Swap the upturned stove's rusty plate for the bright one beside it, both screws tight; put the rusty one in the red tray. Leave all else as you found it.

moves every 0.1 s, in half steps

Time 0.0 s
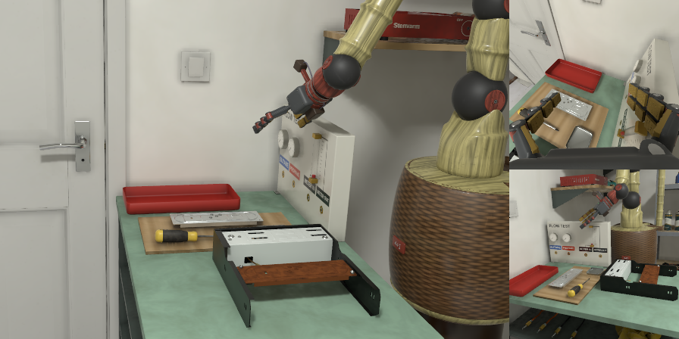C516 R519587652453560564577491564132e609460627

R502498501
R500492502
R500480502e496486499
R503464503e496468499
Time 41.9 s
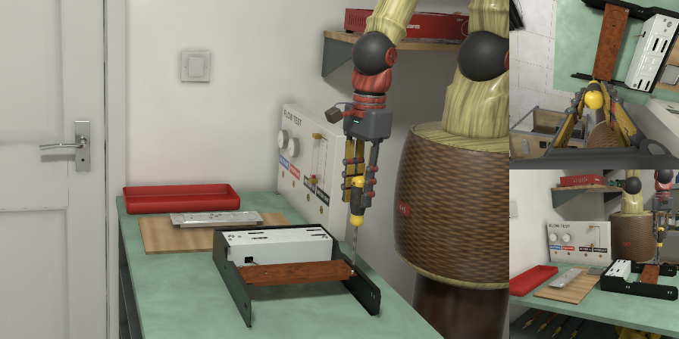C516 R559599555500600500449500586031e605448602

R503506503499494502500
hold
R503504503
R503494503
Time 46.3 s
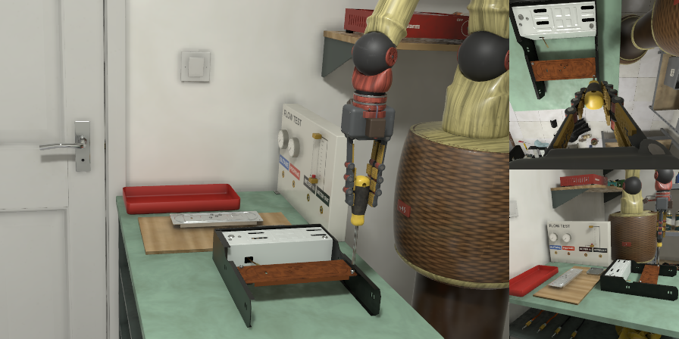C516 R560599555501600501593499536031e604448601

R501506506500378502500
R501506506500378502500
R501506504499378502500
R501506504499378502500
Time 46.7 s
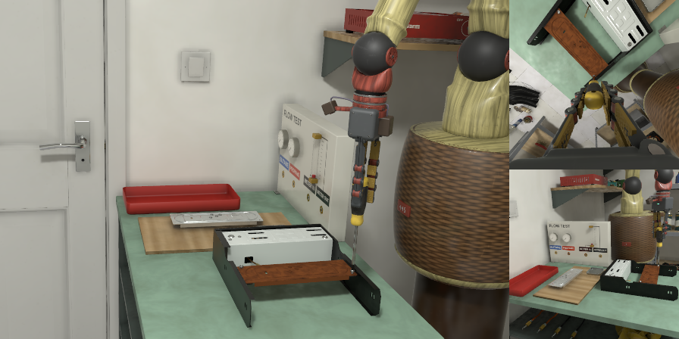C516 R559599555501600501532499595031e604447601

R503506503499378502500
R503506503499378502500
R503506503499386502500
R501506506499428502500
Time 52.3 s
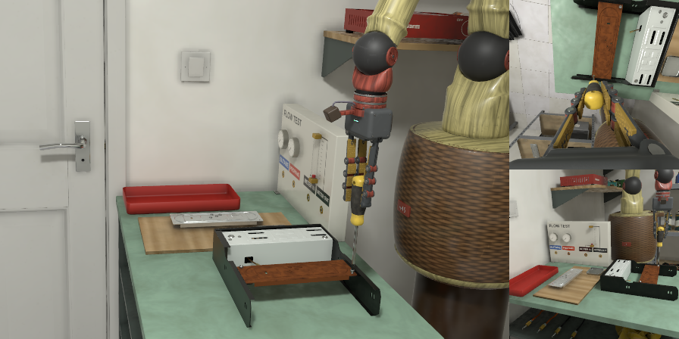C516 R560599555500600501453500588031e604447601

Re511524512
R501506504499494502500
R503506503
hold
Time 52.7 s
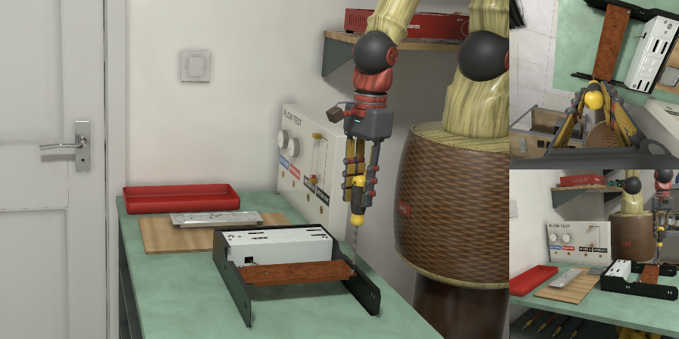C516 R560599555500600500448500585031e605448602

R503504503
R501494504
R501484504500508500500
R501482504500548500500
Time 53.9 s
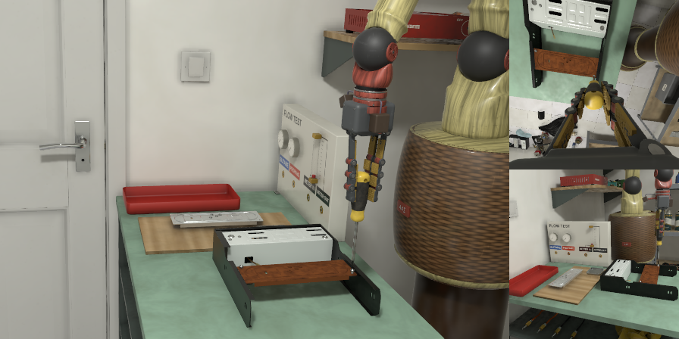C516 R559597555500600500589500546031e606447603

R502498501500620500500
R502496501500618500500
R500496502500618500500
R501496504500620500500
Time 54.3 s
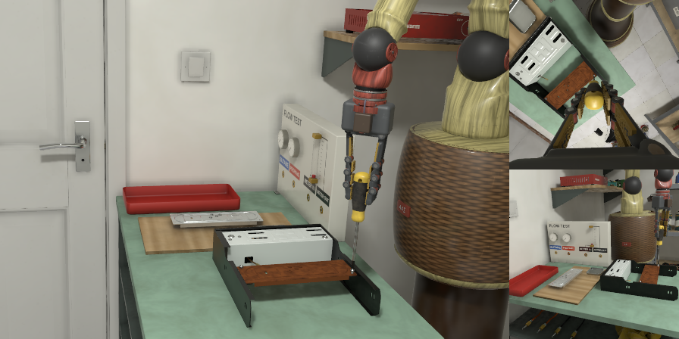C516 R559597555501600500588500452031e606447603

R501496504500620502500
R501496504500620502500
R503496503500620500500
R503496503498620500500
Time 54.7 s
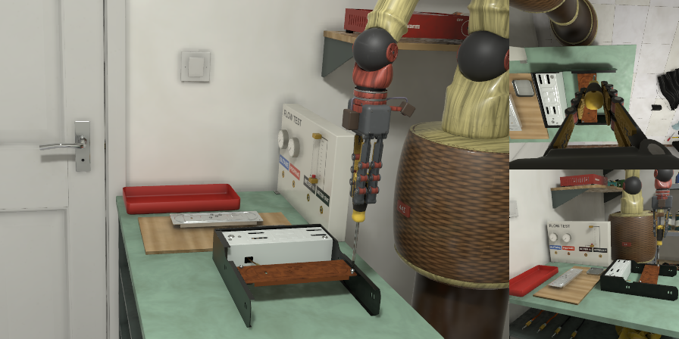C516 R559597556500600500519500402031e606447603

R500496502500618500500
R500496502500618500500
R501496504500620500500
R503496503500620502500
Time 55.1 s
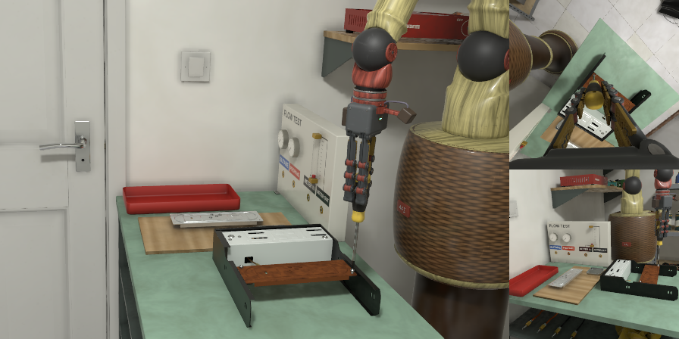C516 R559597556500600500437500422031e606447603

R503498503500612502500
R503508503500570500500
R503516503498518500500
R500512502498456500500
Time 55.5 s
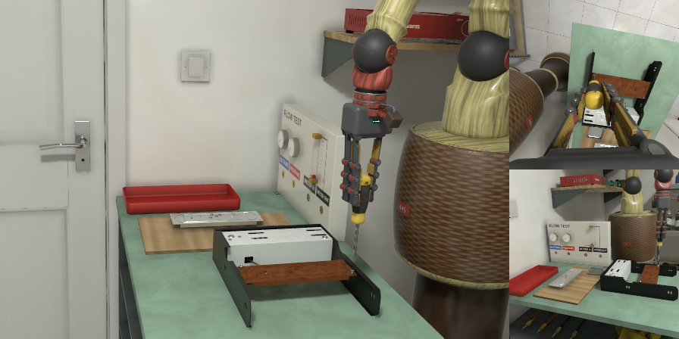C516 R559598556500600500412500453031e605447602

R500512502498408500500
R500512502498384500500
R502512501498380500500
R503512503498378500500
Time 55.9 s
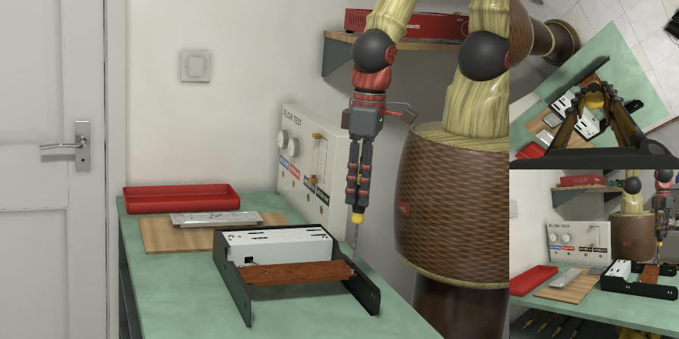C516 R559598555500600501476501403031e605447602

R503512503498378500500
R503512503498378500500
R505512503498378500500
R505512505498378500500
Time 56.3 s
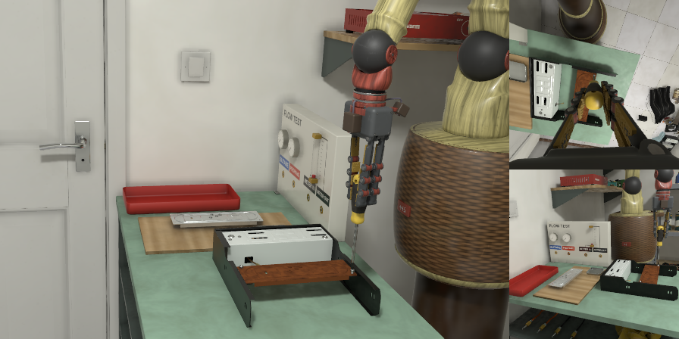C516 R559598555500600500560500420031e605447602

R505512505498378500500
R503512505500378500500
R503512505500378500500
R503512505500378500500
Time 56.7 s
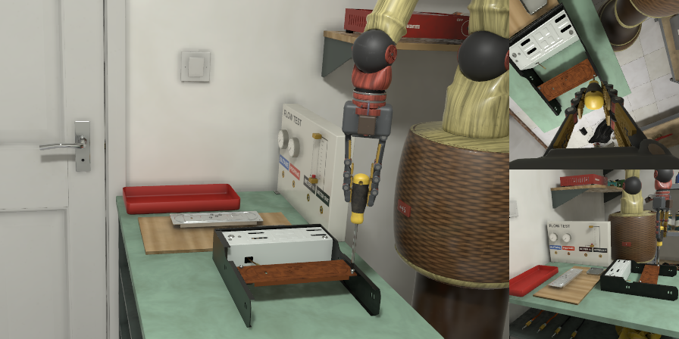C516 R559598555500600500599500483031e605447602

R505512505500378500500
R505512505500378502500
R506512507500378502500
R504512507500378500500
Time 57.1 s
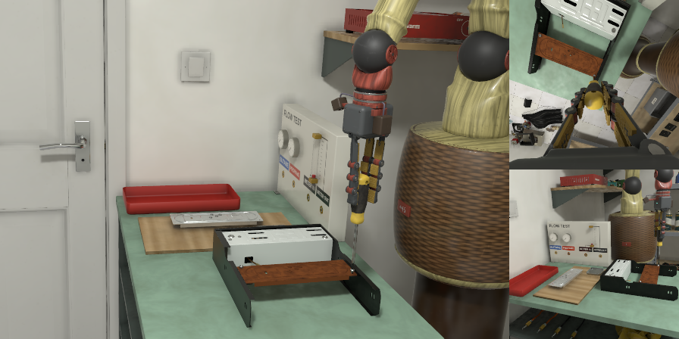C516 R559598555500600500576500565031e605447602

R504512507500378500500
R503512505500378502500
R503512505500378502500
R503512505500378502500
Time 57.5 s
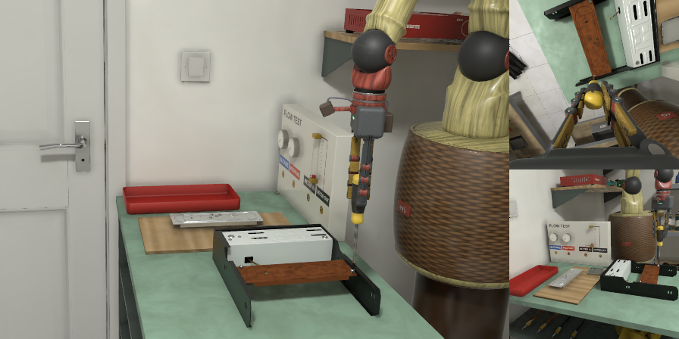C516 R559598555501600500500500600031e605447602

R504512507499386502500
R504512507499426502500
hold
R503512505500494502500
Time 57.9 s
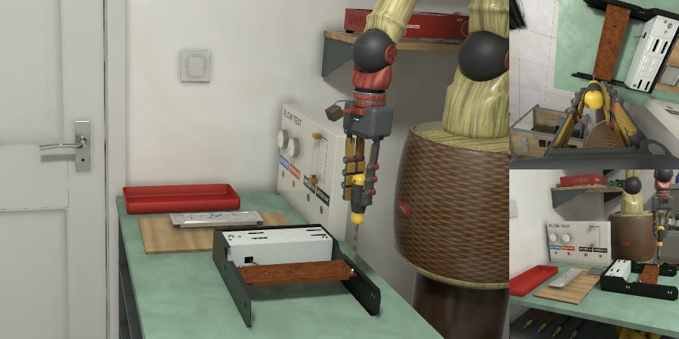C516 R559598555501600500449501586031e605447602

hold
R503508505
R503494505
R501478506500502502500
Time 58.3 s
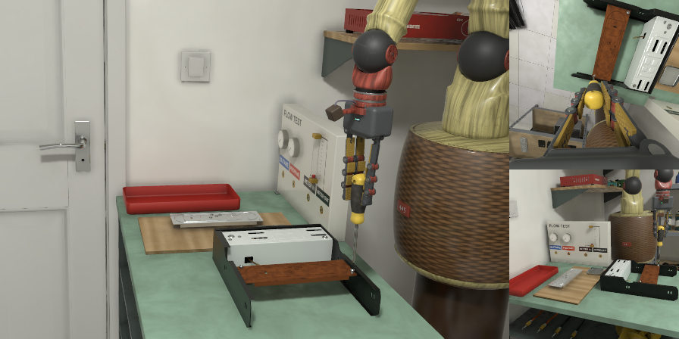C516 R559598555500600500448500586031e605447602

R495468505500522502500
R489470505500548500500
R480482503500572500500
R473492500500588500500
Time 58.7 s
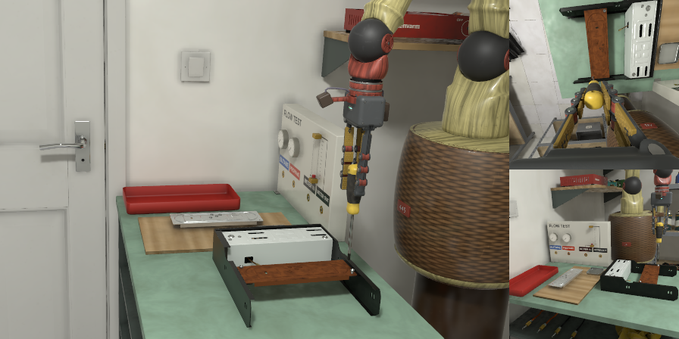C516 R556593555500600500486500599031e606445604

R467496498500600500500
R467496500500606502500
R467496501500608502500
R467496501499608502500
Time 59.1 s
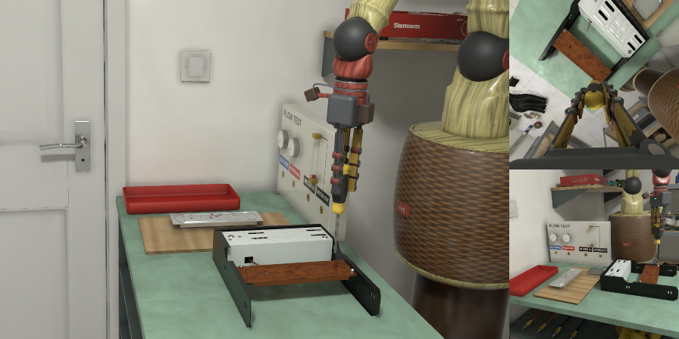C516 R549593555500600500550500586031e602447603

R467496501499610502500
R467494500500610502500
R467494500500608500500
R467496500500608500500
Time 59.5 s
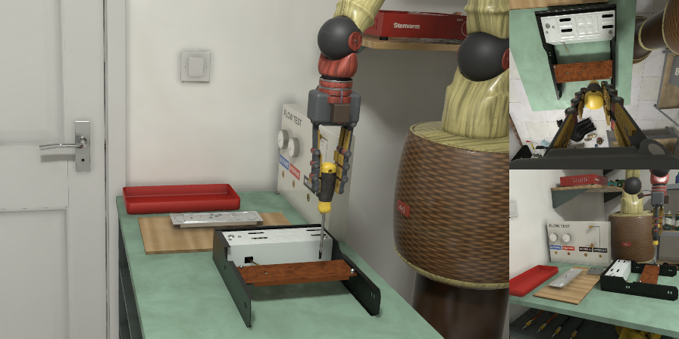C516 R541593554500600500599500515031e598448602

R465496500500610502500
R467496501500610502500
R467494501499608502500
R467494501498608500500
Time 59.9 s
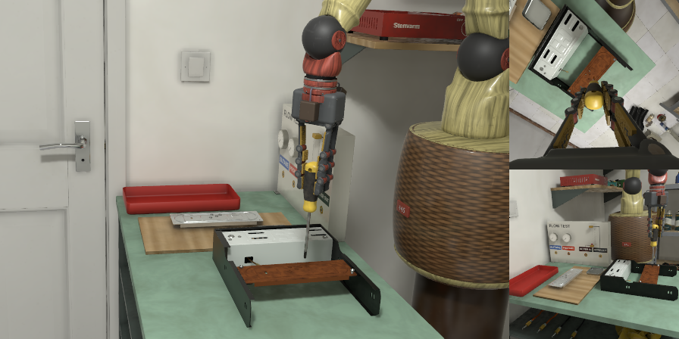C516 R534593554500600500580500439031e594450601

R467494500498608500500
R467496500500608500500
R467496500500610502500
R467496501500610502500
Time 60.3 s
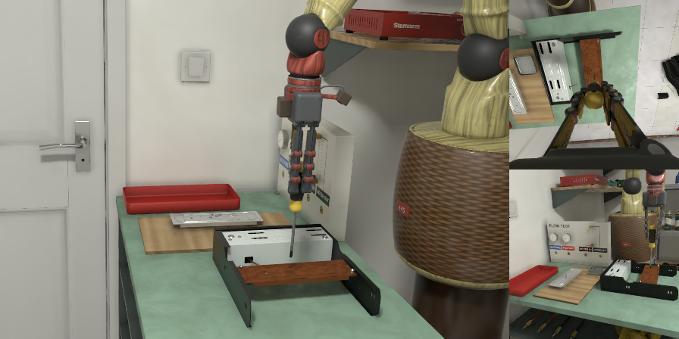C516 R527593553500600500522500402031e590453600

R467494501499608502500
R466494502498608500500
R465494500498610500500
R467496500500610500500
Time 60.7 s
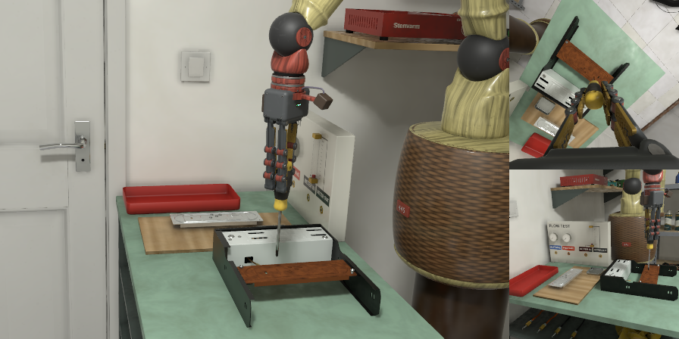C516 R519592552500600500437500422031e586455599

R467496500500608502500
R467496500500608502500
R467494500500608502500
R467494501498608500500
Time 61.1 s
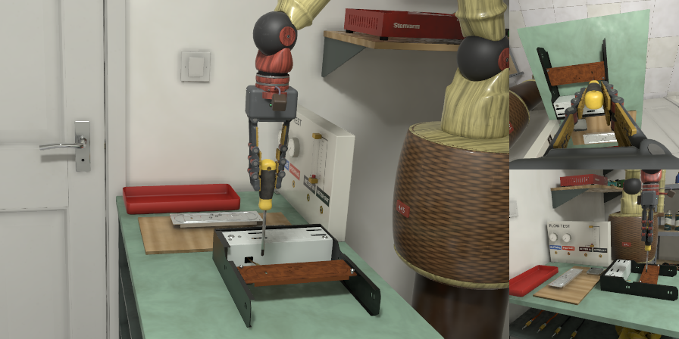C516 R511592552500600500401500490031e581458598

R469494501499604502500
R471496501500598502500
R476494502500584500500
R478496501500568500500
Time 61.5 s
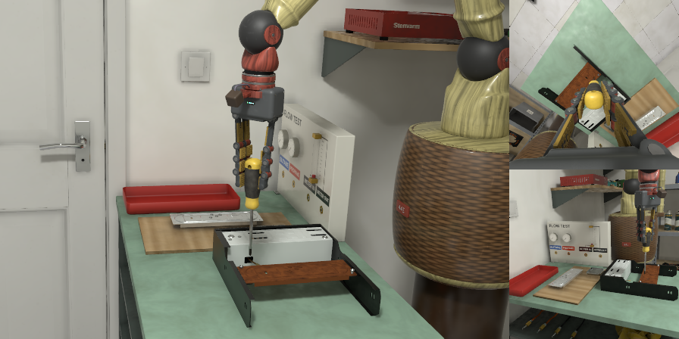C516 R505592552500600500416500554031e578460598

R484498502499550502500
R492502502500534502500
R499508502500518500500
R500514502500508500500
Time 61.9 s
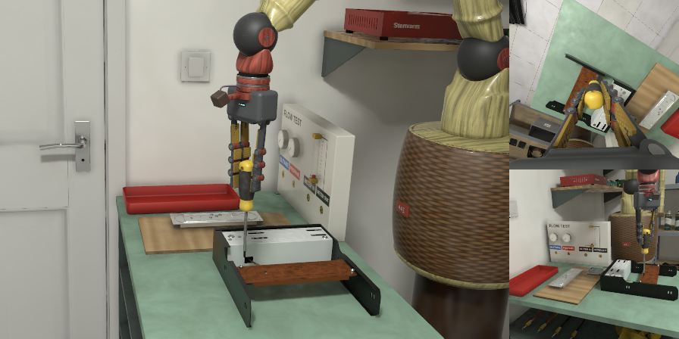C516 R503594551500600500429500571031e576462597

hold
hold
R503494503
hold
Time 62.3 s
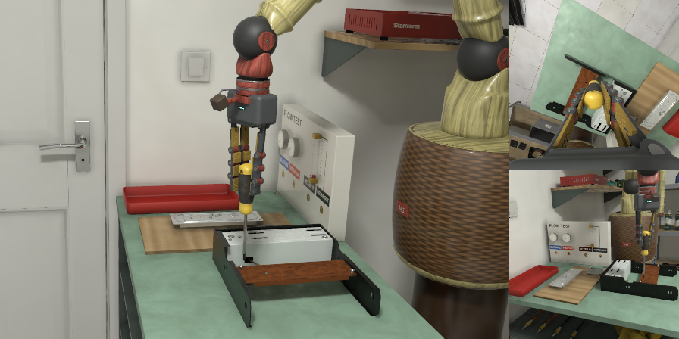C516 R503595551500600500430500571031e575463597

Re498526499
hold
R500496502
hold
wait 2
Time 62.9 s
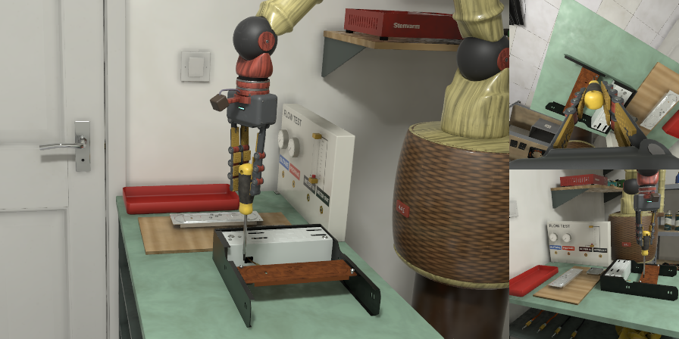C516 R503595551500600500430500571031e576464597

hold
R501498506500488500500
R501500506500472500500
R500502508498458500500
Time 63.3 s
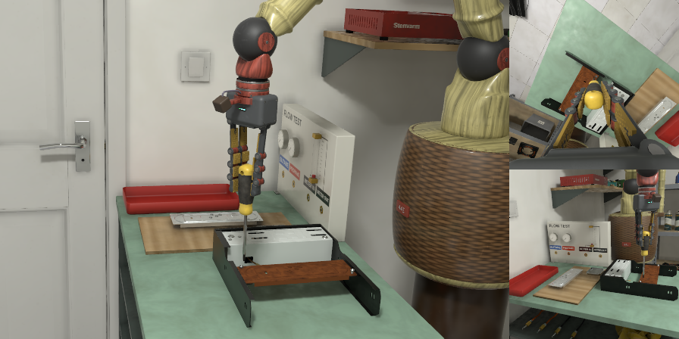C516 R503595552500600500421500561031e576464597

R500502510498446500500
R499502513498432500500
R499504513500426500500
R499504513500432500500
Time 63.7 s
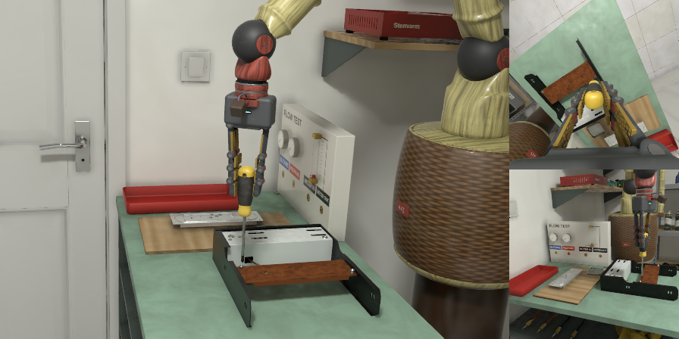C516 R502597553500600500401500516031e575464598

R500504510500442500500
R502504508500456500500
R502506508500472500500
R501510506498486500500
